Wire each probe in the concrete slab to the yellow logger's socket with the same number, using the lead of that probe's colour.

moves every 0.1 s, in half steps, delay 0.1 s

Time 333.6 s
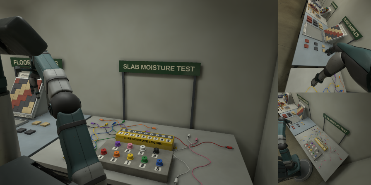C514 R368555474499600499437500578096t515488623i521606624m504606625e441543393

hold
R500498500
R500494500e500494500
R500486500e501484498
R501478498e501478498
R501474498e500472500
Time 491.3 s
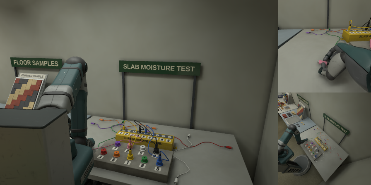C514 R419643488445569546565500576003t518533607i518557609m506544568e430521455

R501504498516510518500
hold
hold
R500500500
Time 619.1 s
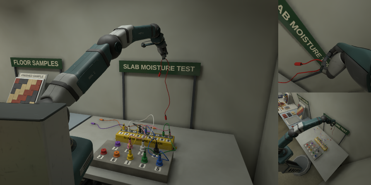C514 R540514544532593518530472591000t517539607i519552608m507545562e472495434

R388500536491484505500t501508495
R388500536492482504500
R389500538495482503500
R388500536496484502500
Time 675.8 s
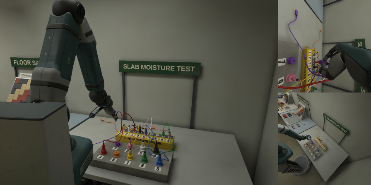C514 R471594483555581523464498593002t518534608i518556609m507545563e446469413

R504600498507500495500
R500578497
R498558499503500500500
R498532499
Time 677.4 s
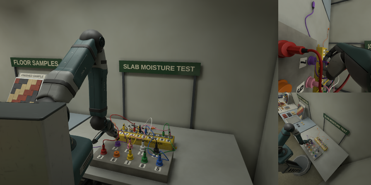C514 R472620483559575529461495592002t518534608i518556609m507545563e454490439

R498504499506490482500
R498502499503494490500
hold
hold
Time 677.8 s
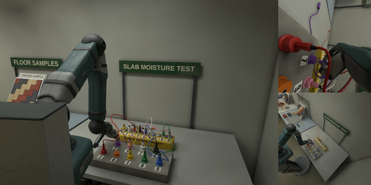C514 R472620483564568535455497589002t518534608i518556609m507545563e455494442

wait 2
R500500497
R500500497499500502500
R500504497
R500508500
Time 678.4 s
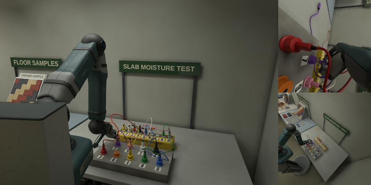C514 R472620482564569534455497589002t518534608i518556609m507545563e454494442

R500510500
R500510500
R500508500
R500506500
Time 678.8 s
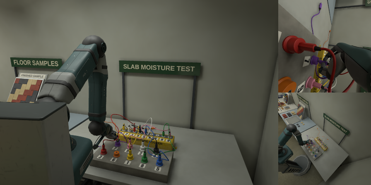C514 R472622482564569534455497589002t518534608i518556609m507545563e455496443

R500506500
hold
hold
R501506498500502500500
R502510497500502503500
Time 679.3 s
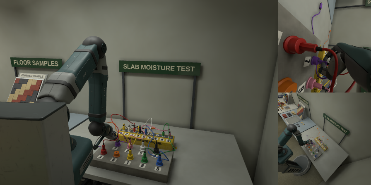C514 R472623482564569535455497589002t518534608i518556609m507545563e455496443

R502514497
R502516497498502503500
R502516497498502503500
R502516494
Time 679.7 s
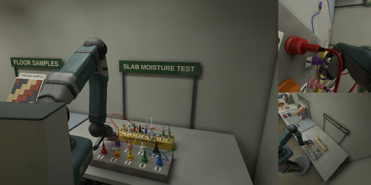C514 R472624482563570534457496590002t518534607i518557610m507545563e456498444

R502516494499502502500
hold
hold
R501506498
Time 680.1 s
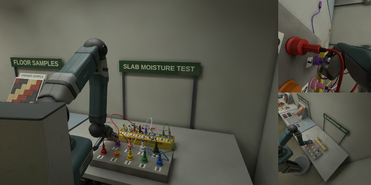C514 R472625482563570534458495590002t517535606i518558610m507545563e456498445

R503502500500500500500t503519488i505478485
R503500500501500498500t501507497i502492496
Rt500499500i500501500
Rt499497500i499503500
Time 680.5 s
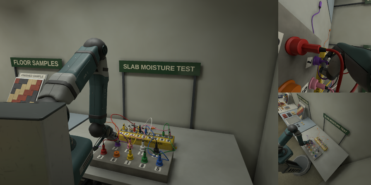C514 R472625482563570534458495590002t517535606i518558610m507545563e456498444

Rt500494502i499505500
Rt498487500i498513498m500499505
R497500500t500492500i499512497m500499506
R497500500t500496499i499507498m500500506
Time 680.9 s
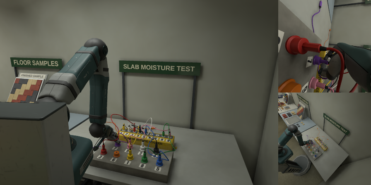C514 R473625482563570534458495590014t516526607i517567609m507544565e456498445

R496496499500498500500i500500499m500500506
R472476496500492500500m500499505
R444456494499486502500i500498500m500499504
R425454508498486506500
